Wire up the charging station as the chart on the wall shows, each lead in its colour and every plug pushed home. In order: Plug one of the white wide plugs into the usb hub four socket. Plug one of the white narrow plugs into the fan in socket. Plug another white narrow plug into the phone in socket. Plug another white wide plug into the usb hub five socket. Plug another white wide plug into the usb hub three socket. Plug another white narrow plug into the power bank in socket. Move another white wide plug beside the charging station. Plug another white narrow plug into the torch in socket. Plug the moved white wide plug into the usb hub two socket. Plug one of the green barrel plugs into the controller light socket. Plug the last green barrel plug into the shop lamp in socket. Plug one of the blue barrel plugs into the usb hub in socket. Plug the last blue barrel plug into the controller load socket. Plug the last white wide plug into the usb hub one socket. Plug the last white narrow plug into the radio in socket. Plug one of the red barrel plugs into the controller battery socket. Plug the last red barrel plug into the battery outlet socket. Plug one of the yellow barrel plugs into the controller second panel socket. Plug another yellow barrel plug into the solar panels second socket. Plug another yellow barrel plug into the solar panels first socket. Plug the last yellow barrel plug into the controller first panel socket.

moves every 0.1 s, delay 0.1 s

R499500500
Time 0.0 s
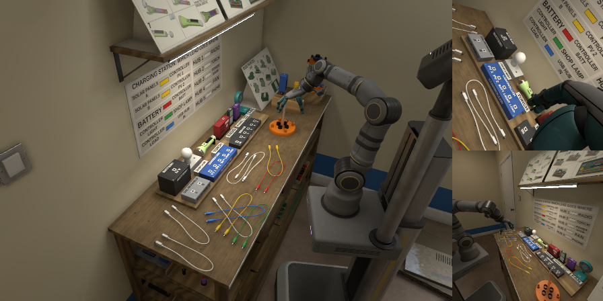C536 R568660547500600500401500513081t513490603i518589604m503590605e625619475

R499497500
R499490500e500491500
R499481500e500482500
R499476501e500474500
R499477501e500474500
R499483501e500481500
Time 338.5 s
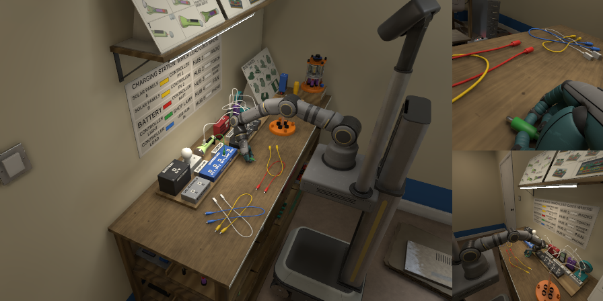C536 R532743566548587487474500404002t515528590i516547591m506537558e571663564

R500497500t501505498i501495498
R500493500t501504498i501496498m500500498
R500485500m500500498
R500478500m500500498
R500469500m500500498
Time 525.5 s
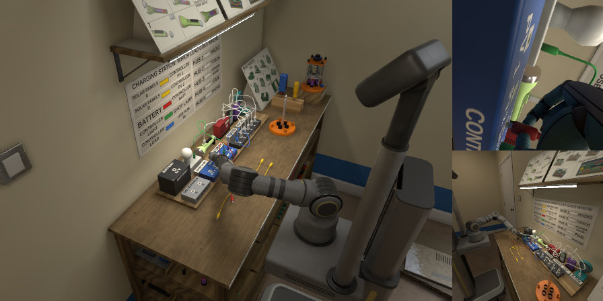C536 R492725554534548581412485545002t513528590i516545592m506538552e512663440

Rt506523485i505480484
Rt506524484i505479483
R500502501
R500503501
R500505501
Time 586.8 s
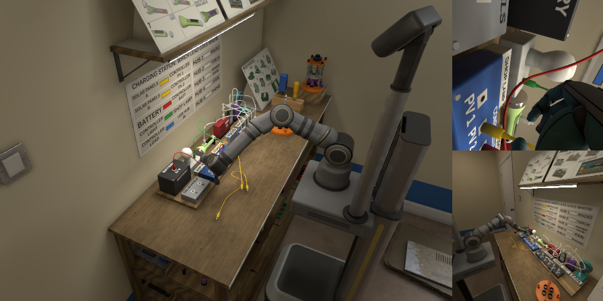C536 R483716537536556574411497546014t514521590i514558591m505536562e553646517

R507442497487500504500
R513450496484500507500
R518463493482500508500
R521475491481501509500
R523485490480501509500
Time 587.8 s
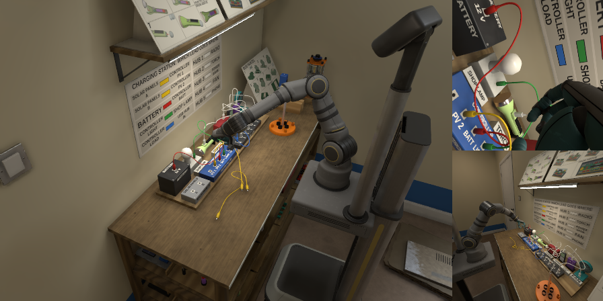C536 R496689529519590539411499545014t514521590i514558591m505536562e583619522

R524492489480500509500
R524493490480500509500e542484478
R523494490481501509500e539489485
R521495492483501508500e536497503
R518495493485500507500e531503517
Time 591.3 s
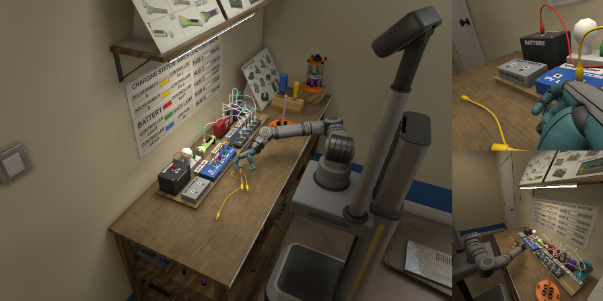C536 R519728527498557418400500502033t513508592i513571592m505536562e623690561

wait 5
R499499500
hold
hold
R495501496t499495505i500506506
R492503491501500500500t500491510i500511513
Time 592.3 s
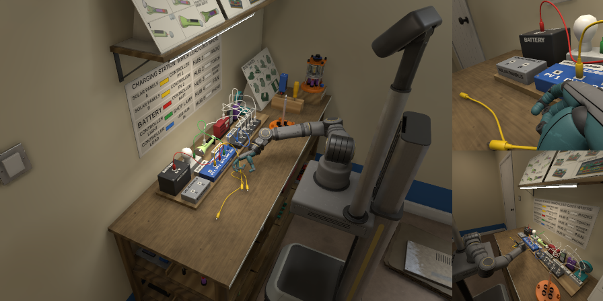C536 R519729527498558418400500502033t513508592i513571592m505536562e623690561

R488504486502500500500t499486511i500512512
R488505485503500500500t502486506i501510505
R488504485503499500500t500490502i501506500
R488504485503499500500
R488504485503499500500
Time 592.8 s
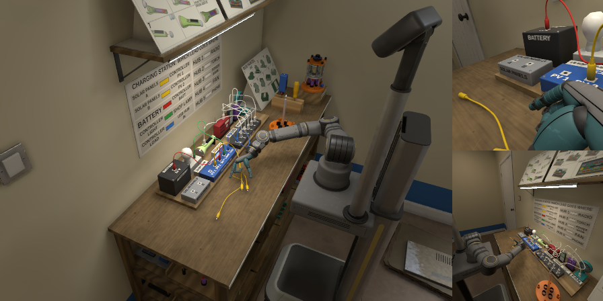C536 R515731522499560420400500502057t514492604i513586605m505536562e619689562

R488504485503500500500
R488504485503500500500
R489504485
R490504488502500500500
R492503491502500500500e491500500
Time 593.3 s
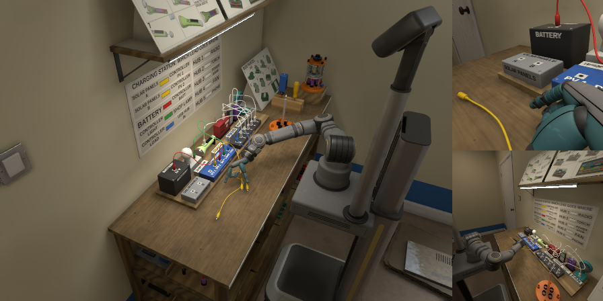C536 R510733516500563422400500501060t513490603i513589604m505536562e612687563

R495501494
hold
hold
hold
hold
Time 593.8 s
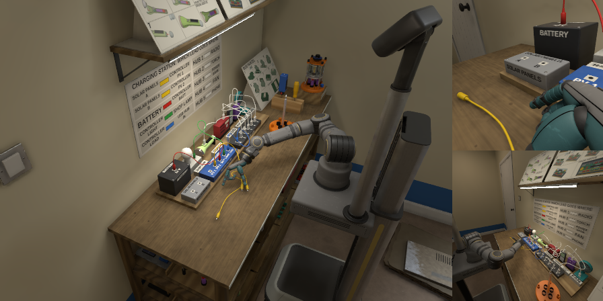C536 R508734514500564423400500501060t513490603i513589604m505536562e609687563

R500510501
R500519500
R500521500
R500515500
R504507500
R508503500
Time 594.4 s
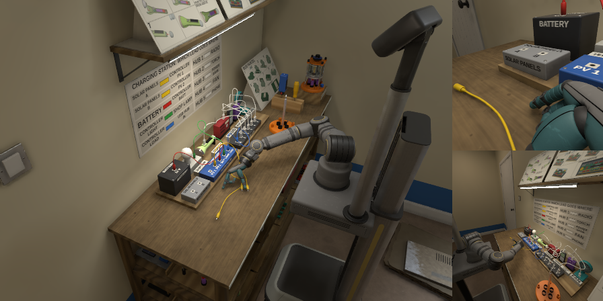C536 R508739514500564423400500501060t513490603i513589604m505536562e609690562

R515501500
R518500501
R518500501
R515498501
R510494500
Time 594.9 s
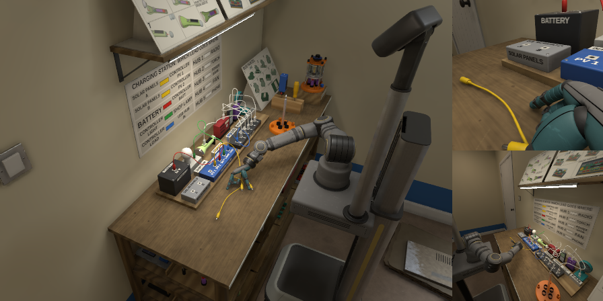C536 R513740514499564424400500501060t513490603i513589604m505536562e614689562

R505489500
R501482500
R500478500
R500482500
R500490500
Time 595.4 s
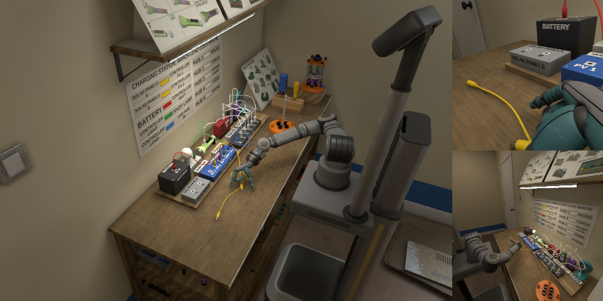C536 R516735514499565424400500501060t513490603i513589604m505536562e617686563

hold
hold
hold
hold
R501497505499500500500t500508500i500495501
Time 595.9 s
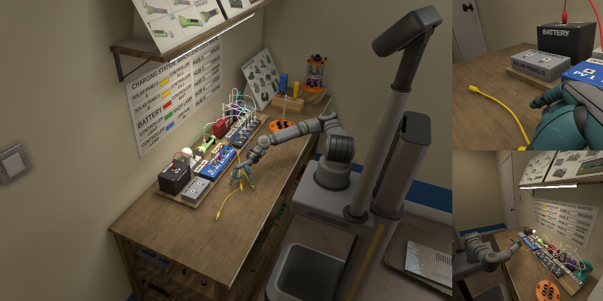C536 R516733514500564423400500501060t513490603i513589604m505536562e617684563

R502495510498501500500t500511497i500490498e508507498
R504493515497501500500t500514491i500489495
R504493517497501500500t500513487i500488488
R504494517497501501500t500511489i500489488
R504495517497501500500t500511494i500490492
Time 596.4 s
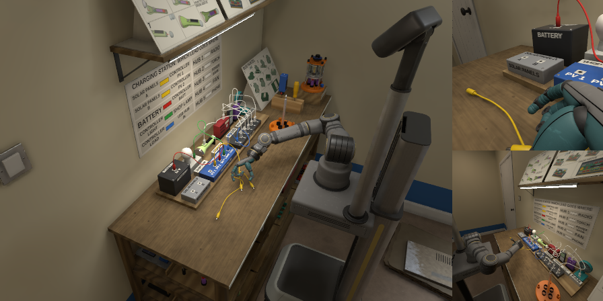C536 R517731518499562422400500502038t513505597i513575600m505536562e620686562

R504497517497501500500t501510498i501490497
R504498517497501500500t501505499
R504499516497501500500t500503500
R503500515497501500500i500495500
R502500510
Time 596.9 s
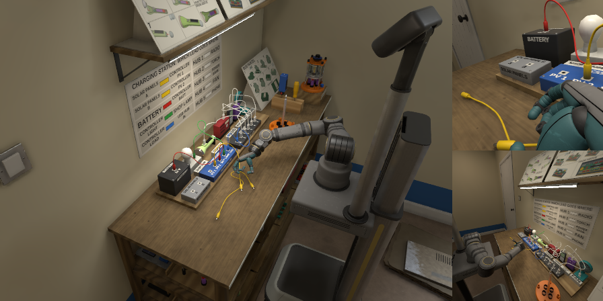C536 R519729524497559419400500503019t514517591i514561592m505536562e623689561

Rt500501500
Rt501503500
Rt500500499i500498499
Rt501504498i501494498m500500498
Rt500501499i500499499m500501500
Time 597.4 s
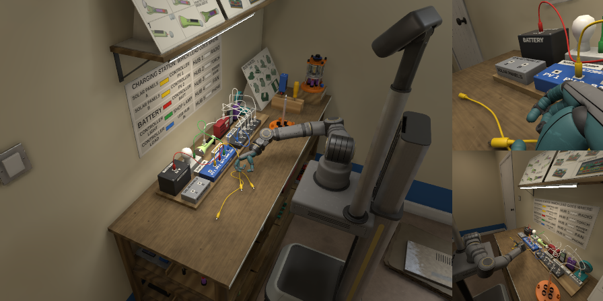C536 R520729527497557418400500504015t514519591i514557591m505536562e624690561

R498503496t500504499i500497499m500500499
R496508487500498500500t501503501i500501501m500500501
R493515476500495500500t500502500i500497500
R490520467500493500500t500506498i501493498m500500498
R490525468500494500500t500501500i500499500m500500501e477505502
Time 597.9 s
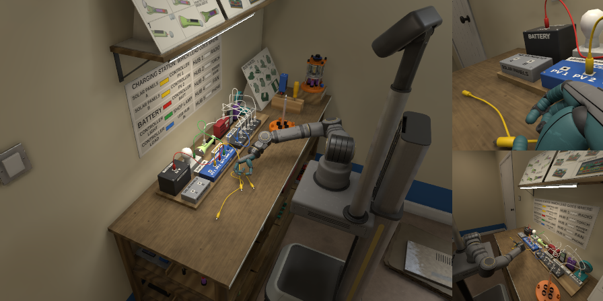C536 R518732522499557418400500501009t514523590i515554591m505536562e622690561

R493526476500496500500i499503501e482507500
R497523486i499505502e488507499
R499517494e494505499
R500510498e496501500
R500505500
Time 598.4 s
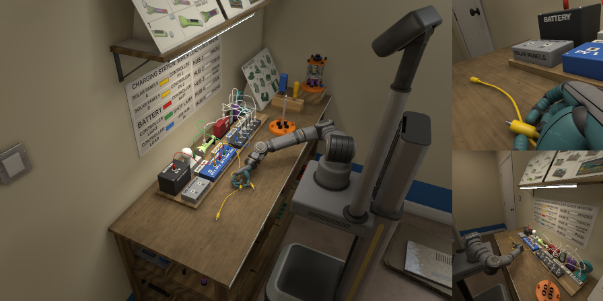C536 R516742514503557418400500496009t514524590i514555592m505536562e615694561

hold
hold
hold
R500499500
R500496500
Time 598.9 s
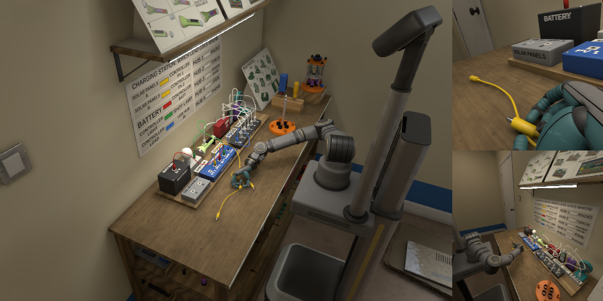C536 R516742514503558418400500496009t514524590i514555592m505536561e615693561

R497496497m500501502
R495498495
R495502495
R497506498
hold
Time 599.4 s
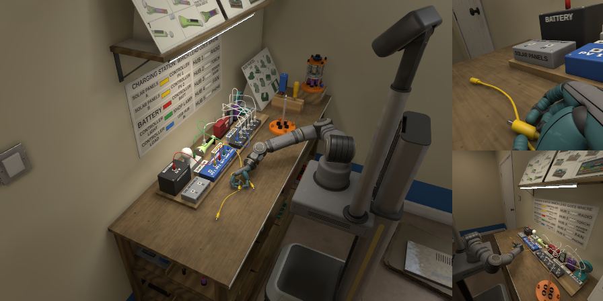C536 R515741513503557418400500496010t514524590i514555592m505537563e613692562

hold
Rm499499500
hold
hold
Rt500499501
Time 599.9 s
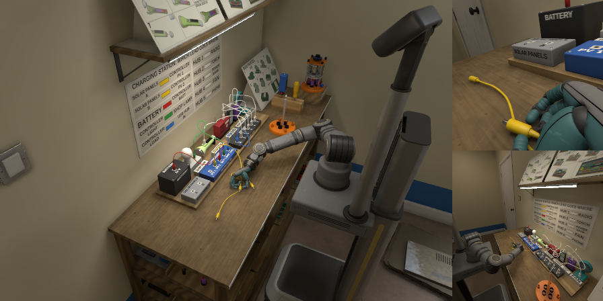C536 R515742513503557418400500496009t515524590i514555592m505537563e613693561

Rt500502501i501496500m501500500
Rt500504501i501495500
Rt500504500i501495500
Ri500495500
Rt499497500i500495500
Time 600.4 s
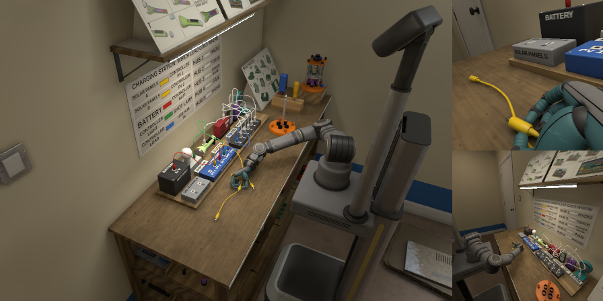C536 R515742513503557418400500496004t515527591i515551592m505537563e613693561

Rt500501499i500496498m500500499
Rt501507496i502492495m500500497
R500501500t501513494i502489493
Rt501513494i502489493m500500497
hold
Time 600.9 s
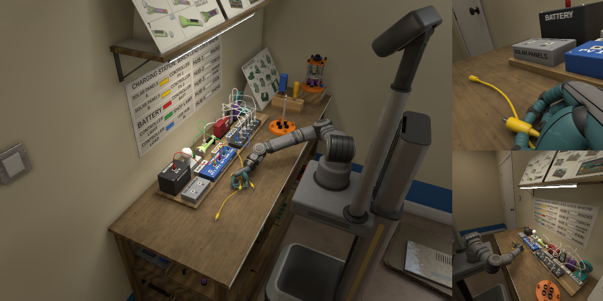C536 R514742513503558418400500496003t515527590i518547591m505537561e613693561

Ri499490494m500500497
hold
R500500500t502513494i500490494
R500498500m500500498
R500494500
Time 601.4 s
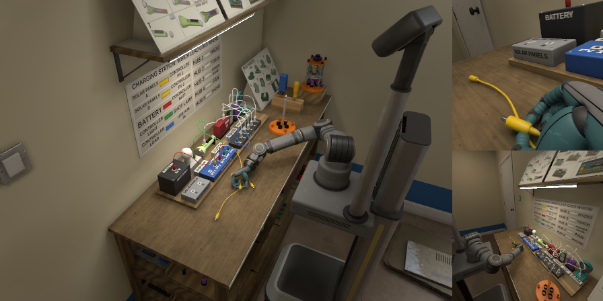C536 R515742513503558418400500496001t515528590i516545590m505538558e613693561

R500487500t501511495i501492496m500500498
R500479501t501509496i501494497m500500498
R500470500
R500465500i499494497m500500498
R499467500t501506498i500495499m500500498
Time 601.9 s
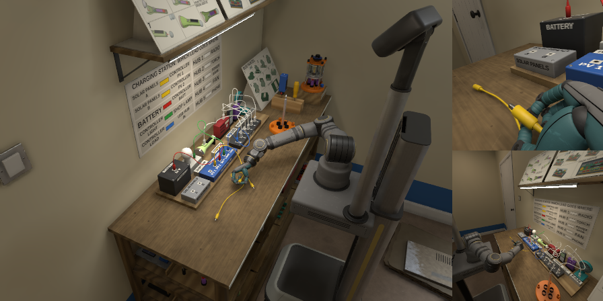C536 R515735513503558418400500496000t515533588i517542589m505538556e614689562

R500473500t501507497i500494497m500500498
R500484500t500502502i500499502m500498507
Rt500503502i500497501
Rt500503501
Rt500505500
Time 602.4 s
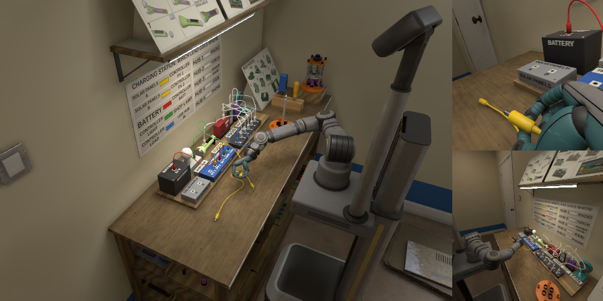C536 R515726513503557418400500496000t514533591i517542592m505536561e615683564

Rt501506499
Rt501506499
R500502499t501507498
R501505497t501506496i500494496
R503509495t502511493i501490492m500500498
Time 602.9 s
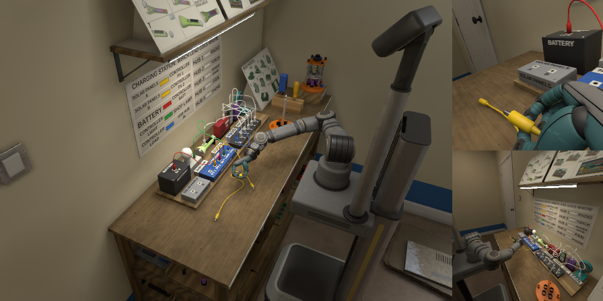C536 R515727513503557418400500496000t514535593i517542593m505537562e615683563

R504513492t503514490i502486489m500500497
R505516491e502511498
R506518490m500500497
R506517489m500500497
R507516488
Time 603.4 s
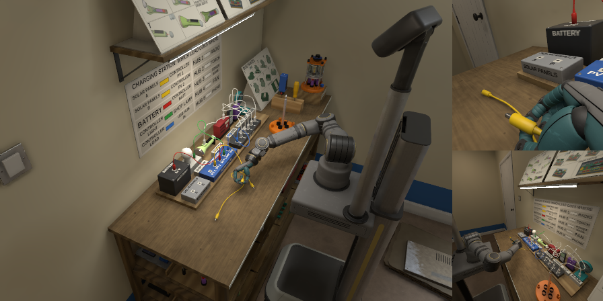C536 R516733509503557418400500496000t513536591i516542592m505537558e615686563

R508515486m500500497
R508513486
R508513487m500500498
R507515488m500500498
R505515492
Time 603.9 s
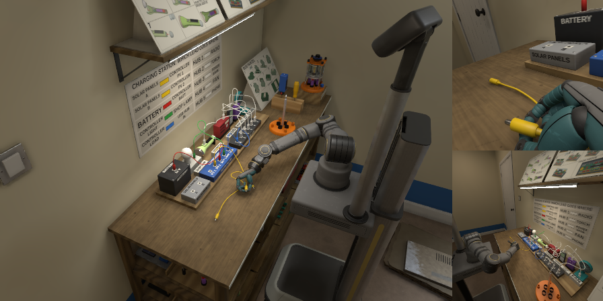C536 R520739503503557418400500496000t513536591i516542592m505537555e616688562

R502513496m500501498
R500508499
hold
hold
hold
Rt503511493i502490492m500500501
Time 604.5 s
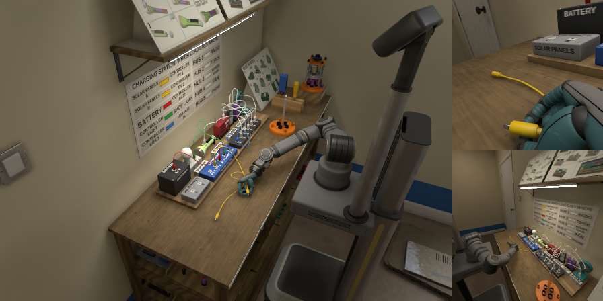C536 R521742502503557418400500496000t513535591i516542592m505538553e616690562

Rt502500498i500500497m500499504
Rt501490499i498512499m500499507
Rt501486501i498515500m500499508
Rt500487502m500500507
Rt500493500m500501506
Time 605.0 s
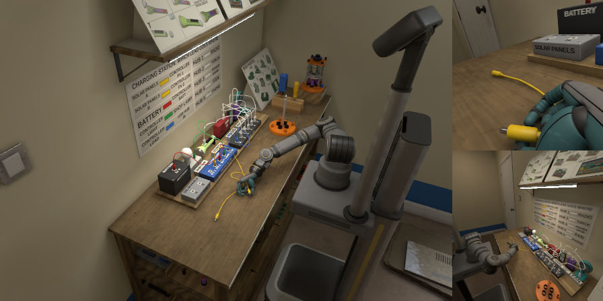C536 R521743502503558418400500496006t514526591i515553591m505535559e616690562

Rm500502505
Rt500498499
Rt500499500m500502503
hold
hold
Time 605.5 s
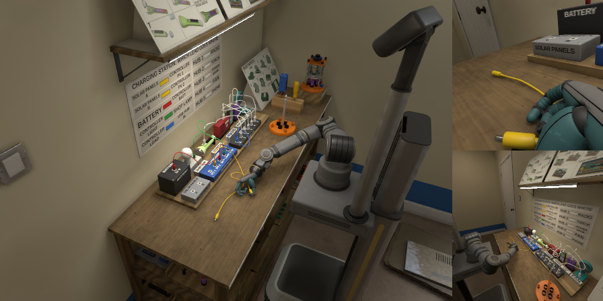C536 R521743502503558418400499496013t514521590i514557592m505536563e616690562

hold
hold
Rt500501500
Rm501502501
hold
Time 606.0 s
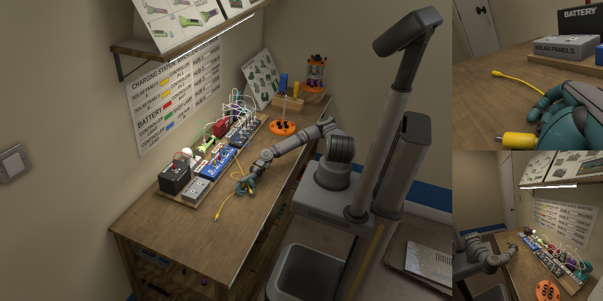C536 R521743502503558418400499496013t514521591i514557592m505536563e616690562

hold
hold
Rt500499500i500501500m500501501
Rt499493501i499506500
R499502501t498489501i499512500
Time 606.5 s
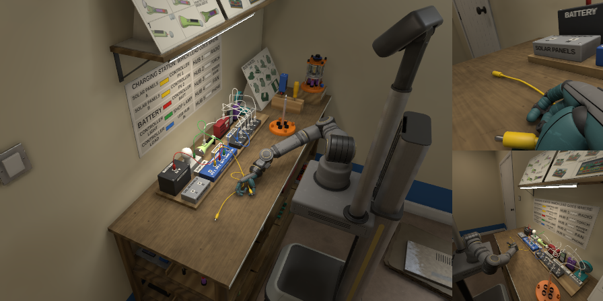C536 R521742502503558418400499496014t514521591i514558592m505537563e616690562

R499501501t499485505i499516505
R499500501t498480510i499514510m500500501
R499499500t498482509i499510509
R500499500t497485506i499509507m500499499
R500499499t496490501i498511503
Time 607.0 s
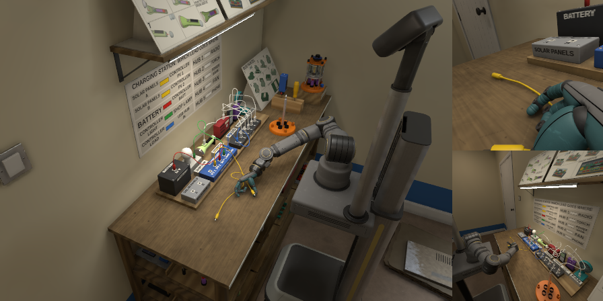C536 R521741502503557418400499496042t516500601i514573601m505537564e616690562

R499499499t494495500i497511502
R499499499t494498499i497509500
R499499500t494501499i497505499
Rt495502500i498502499
Rt495504500i498499499
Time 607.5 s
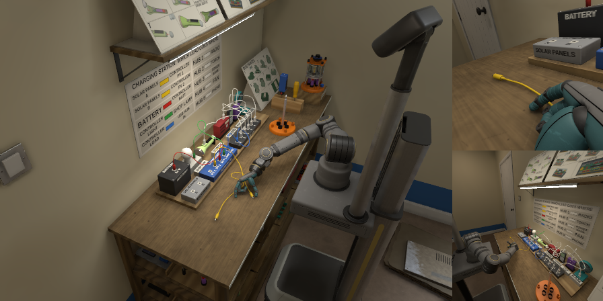C536 R521741502503557418400500496054t512494601i512584603m505537563e616689562

Rt496505500i499498499
Rt498505499i499496499
Rt496506499i500496500
Rt499505499i500496500
Rt497504499i500496500
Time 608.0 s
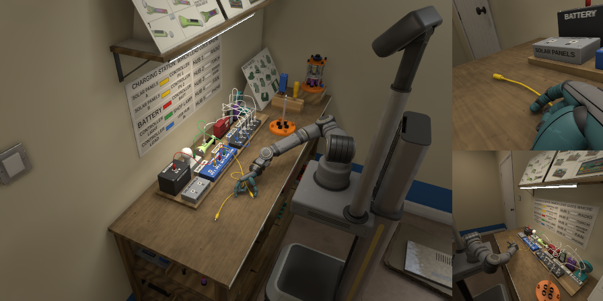C536 R521741502503557418400500496048t512499601i512582602m505537563e616689562

Rt500503500
Rt498503500i500497500
Rt497503500
Ri500498500
hold
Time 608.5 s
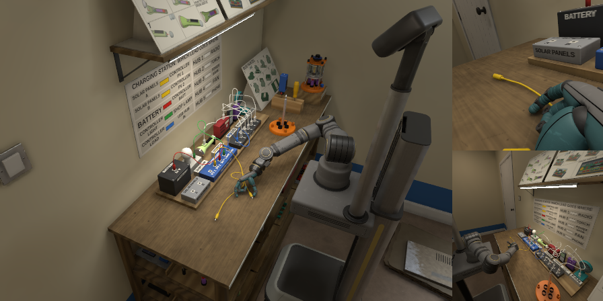C536 R521741502503557418400500496042t512503600i512578602m505537563e616689562

hold
hold
Ri501500501
hold
hold
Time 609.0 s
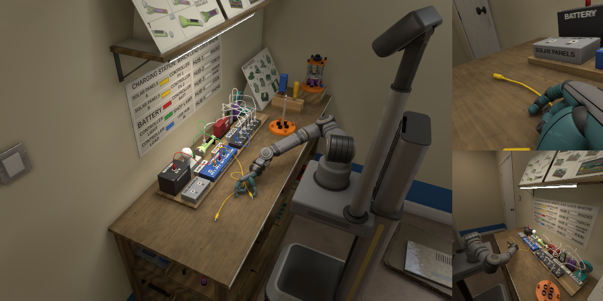C536 R521741502503557418400500496042t512503600i513578602m505537563e616689562

R501500500500498500500t498500500i500501500
R502500500500496500500
R504500500500493500500
R506499499500491500500
R508499499500489501500t497498500
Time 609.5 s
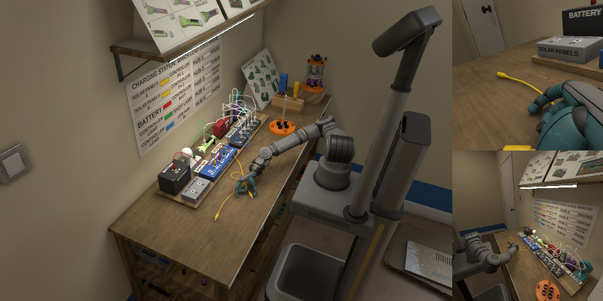C536 R522741502508557418400500491041t512504600i513579602m505537563e616689562

R509499499500489501500
R509499499500489500500
R508499499500489500500
R506499499500491500500
R504500500500494500500t498498500
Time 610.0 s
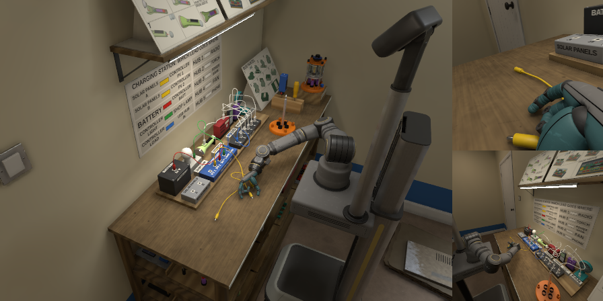C536 R526740501520558421403500476043t510503600i513579602m505537563e614691562

hold
R501500500500498500500
hold
hold
hold
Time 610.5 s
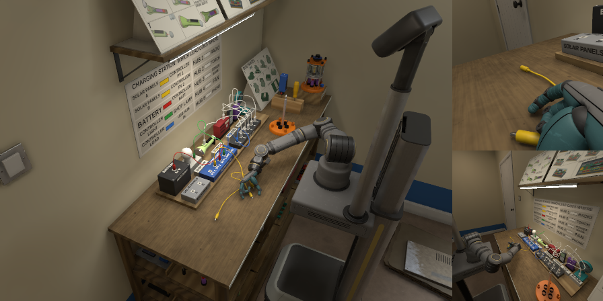C536 R527740501524558422404500471044t510502601i513579602m505537563e613691562

Rt502503496i500495493
Rt503510490i500489489
Rt503511490i500489490
Rt502510493i501490494
Rt501508498i501491499
R500500500t501504500i501495500
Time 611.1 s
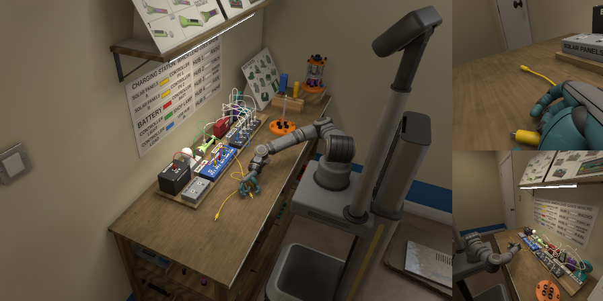C536 R527740501523558422404500471025t513513591i513565591m505537563e613691562

Rt501503500i501495500
Ri500496500
hold
Rt500502500i500498500
Rt500504500
Rt500502499i501497499m500500499
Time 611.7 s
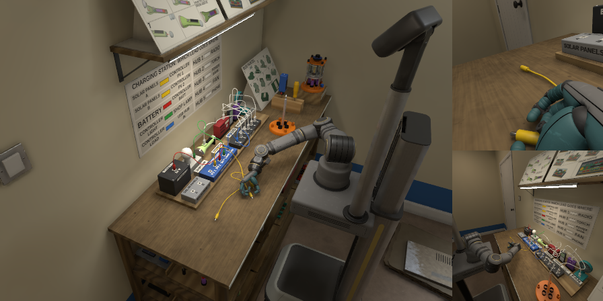C536 R527740501523558422404500471017t514518591i514557592m505537563e613691562

Rt500501500i500499500
Rt500502499i500498499
Rt500501500i499501500
hold
Rm500500501
hold
R500501500
hold
R500502500e502504499
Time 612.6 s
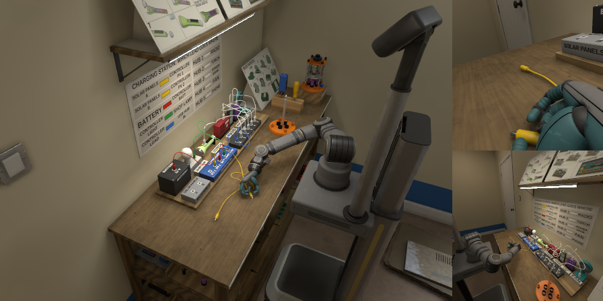C536 R527740501523558422404500471013t514521590i514557591m505537563e613691562

R500502500
R500503501
R500503501
R500503500
R500504499
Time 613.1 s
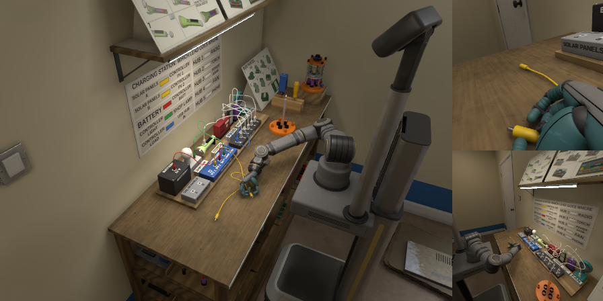C536 R527741501523558422404500471013t514521590i514557591m505537562e613692562

R500504499m499500500
R500505500
R500504500
hold
R500503500
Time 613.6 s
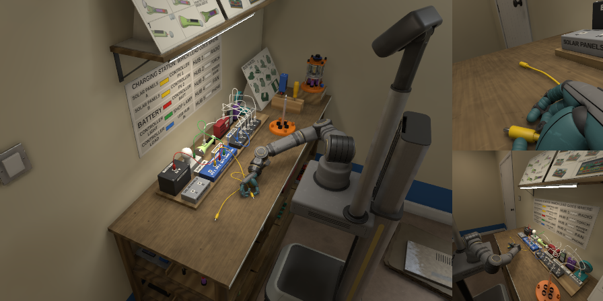C536 R527743501523558422404500471013t514521590i514557591m504537562e613693561

hold
Rm501500500
hold
Ri500501501
Rt500500501
Rm501500500
R501502501
R503501501
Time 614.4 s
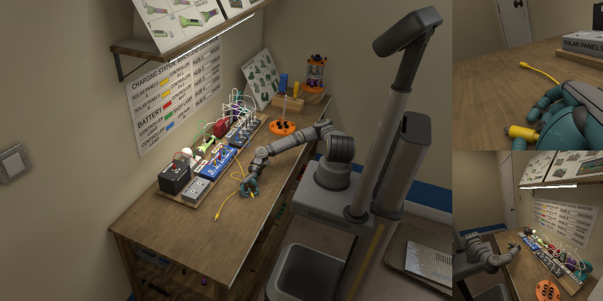C536 R527743501523558422404499471013t515521591i514558592m505537562e613693561

R504502502i500500499m501500500
R505503503
hold
Rt500500499m501499499
hold
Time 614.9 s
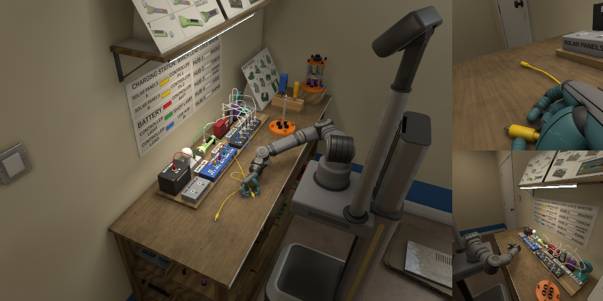C536 R528743502523558422404499471014t514521591i514558591m505537563e614693561

hold
Rt500503500i500498500
Rt500505500i500496500m500499499
Ri500496500
Ri500496500
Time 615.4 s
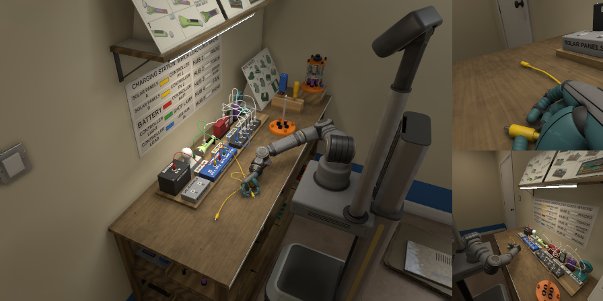C536 R528743502523558422404499471010t515524590i514556591m505537564e615693561

Ri501495500
hold
Rt500502500i501495500
Rt500502500i500495500
Rt500499500i500495500
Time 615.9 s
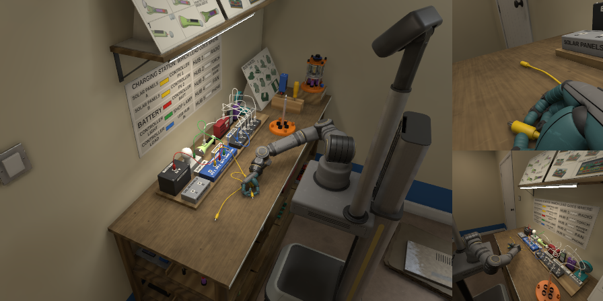C536 R528743502523558422404499471005t515527591i516550592m505537564e615693561

Rt500500499i500498499
Rt500506497i501495497m501500497
Rt501511494i502492494
Rt501512494i502491494
Rt502512495i502489494m500500497
